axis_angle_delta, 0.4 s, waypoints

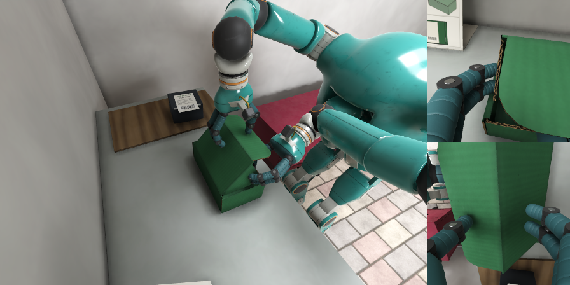R 545 -9 167, -9 1 -100, 100 0 -9, 64, tips 0 -41 146, 12 40 147, -12 40 147. L 539 89 108, 92 14 -37, 15 -99 -1, 0, tips 0 7 145, 12 -6 146, -12 -7 146. Base. Camera 755 340 530, -29 -66 -70, -92 40 0

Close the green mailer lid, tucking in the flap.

right position: 0.0 0.0 -0.2; rotation: -0.01 0.05 -1.00 0.6; gripper: 6.5; thumb: 0.0 0.0 0.0; index: 0.0 0.0 0.0; middle: 0.0 0.0 0.0
left position: 0.1 0.1 -0.1; rotation: 0.71 0.65 0.27 0.3; gripper: 0.6; thumb: 0.0 0.5 0.0; index: 0.0 -0.5 0.0; middle: 0.0 -0.5 0.0
base: 0.1 0.0 0.0
